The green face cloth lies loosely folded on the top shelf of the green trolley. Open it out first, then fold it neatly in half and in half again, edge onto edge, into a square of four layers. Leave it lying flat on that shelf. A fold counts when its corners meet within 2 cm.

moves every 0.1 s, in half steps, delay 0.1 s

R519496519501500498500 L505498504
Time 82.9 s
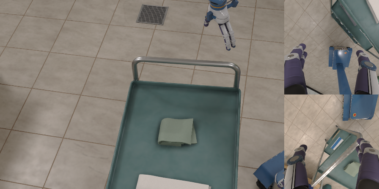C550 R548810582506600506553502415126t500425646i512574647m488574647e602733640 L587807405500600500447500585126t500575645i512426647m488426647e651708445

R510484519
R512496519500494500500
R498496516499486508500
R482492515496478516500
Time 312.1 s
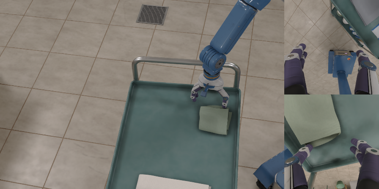C550 R538855539499600500409499541100t500441646i512558647m488558647e593743575 L586857405500600500447500585126t500575645i512426647m488426647e651760445

R512500502
R514498503
R516498504
R518498502
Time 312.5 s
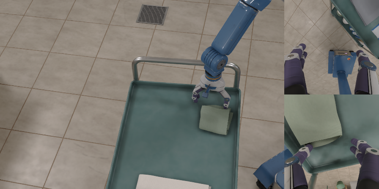C550 R539856538499600500409499541100t500441646i512558647m488558647e594742575 L586857405500600500447500585126t500575645i512426647m488426647e651760445

R518500502
R516500504
R514498503
R514498503
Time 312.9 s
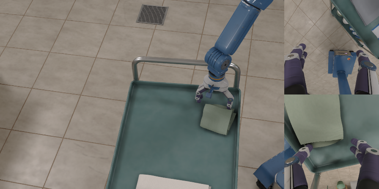C550 R542856538499600500409499541100t500441646i512558647m488558647e595741575 L586857405500600500447500585126t500575645i512426647m488426647e651760445

R512498502
hold
hold
hold
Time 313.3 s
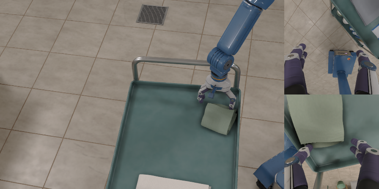C550 R544856538499600500409499541100t500441646i512558647m488558647e596740574 L586857405500600500447500585126t500575645i512426647m488426647e651760445

hold
hold
R502500505
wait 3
R507498505
R511498504
R511498504
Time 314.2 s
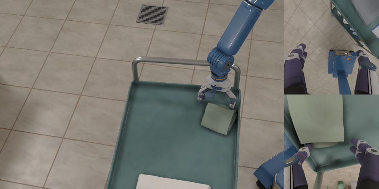C550 R545856538499600500409500541100t500441646i512558647m488558647e596740575 L586857405500600500447500585126t500575645i512426647m488426647e651760445

R512500502
R510500502
R508498501
R506498500
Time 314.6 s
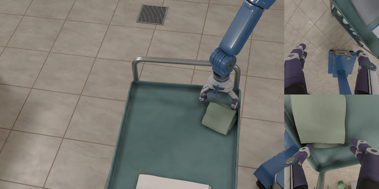C550 R546856537499600500409499541099t500441646i512558647m488558647e597739574 L586857405500600500447500585126t500575645i512426647m488426647e651760445

Rt500499500
R505492504t500498499
R504484506
R500476511t500499500
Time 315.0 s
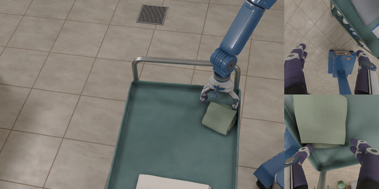C550 R547855537499600500409499540100t500440645i512558647m488558647e597739574 L586857405500600500447500585126t500575645i512426647m488426647e651760445

R495470513
R491464512t500501501
R488464509500498500500
R490474505500484500500t500501500
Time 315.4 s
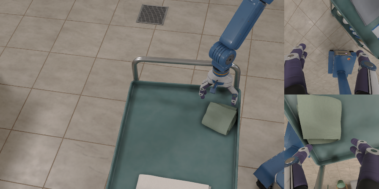C550 R545849538499600500409499540101t500440646i512558647m488558647e599737577 L586857405500600500447500585126t500575645i512426647m488426647e651760445

R494486504500470500500
R497492503500464500500
R497492503502464501500
R497492503502462501500
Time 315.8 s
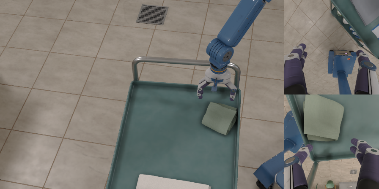C550 R543846538499600499402500520100t500441645i512558647m488558647e600736578 L586857405500600500447500585126t500575645i512426647m488426647e651760445

R497492503500462500500
R497492503500464500500
R497492503500466500500
R499494502500478500500
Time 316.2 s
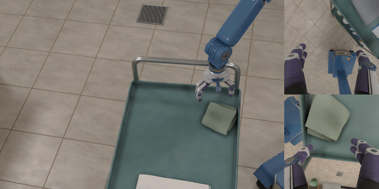C550 R542844538500600500400500491100t500441645i512558647m488558647e600736577 L586857405500600500447500585126t500575645i512426647m488426647e651760445

hold
hold
hold
R508498495501486503500t500488500i500513500m500512500
R514500486501470503500t500488501m500514500
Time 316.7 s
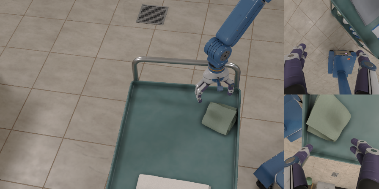C550 R542844537500600499401500485100t500441645i512558647m488558647e600737577 L586857405500600500447500585126t500575645i512426647m488426647e651760445

R518500479500464500500t500491501i500512500m500513500
R518500479500466500500t500494500
R518500481500466500500m500502500
R518500481500464500500
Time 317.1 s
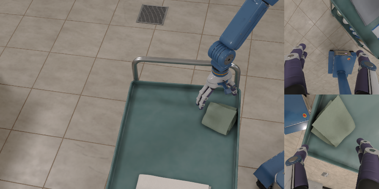C550 R544844533499600500408499461126t500428646i512573647m488574647e602735571 L586857405500600500447500585126t500575645i512426647m488426647e651760445

R516500480500464500500
R516500478500464500500
R516498478500464500500
R518498479500466500500
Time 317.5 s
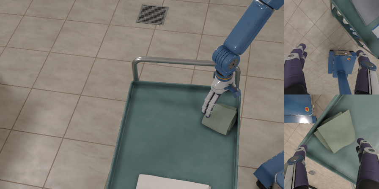C550 R547845528499600500422499438126t500425646i512573647m488574647e604734565 L586857405500600500447500585126t500575645i512426647m488426647e651760445

R518500479500464500500
R516500480500464500500
R516500480500464500500
R514500479500468500500
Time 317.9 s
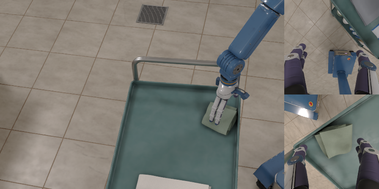C550 R551845523499600500441500419126t500425646i512573647m488574647e607734559 L586857405500600500447500585126t500575645i512426647m488426647e651760445

R511506487498480499500
R505512498
R503516503
R501516503
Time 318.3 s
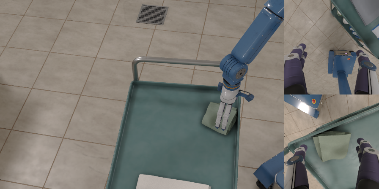C550 R552847519499600500454499411126t500425646i512573647m488574647e609734555 L586857405500600500447500585126t500575645i512426647m488426647e651760445

R501508503
hold
hold
hold
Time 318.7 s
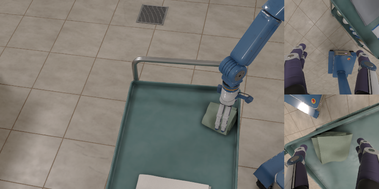C550 R552849520499600500454499411126t500425646i512573647m488574647e607735554 L586857405500600500447500585126t500575645i512426647m488426647e651760445

hold
hold
hold
R504498501
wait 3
R502508501499500502500
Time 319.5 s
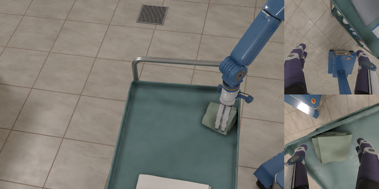C550 R552849520499600499454499411126t500425646i512573647m488574647e607735554 L586857405500600500447500585126t500575645i512426647m488426647e651760445

R503520499
R503524499497500501500
R502522501495500502500
R503518503
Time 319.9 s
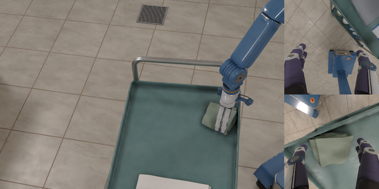C550 R552853519499600499454498411126t500425646i512573647m488574647e606737553 L586857405500600500447500585126t500575645i512426647m488426647e651760445

R503512503497500501500t500501500i500499500m500499500
R503506503t500504501i500497501m500497501
Rt500503500i500496500m500496500
R502498501t500501500i500499500m500499500
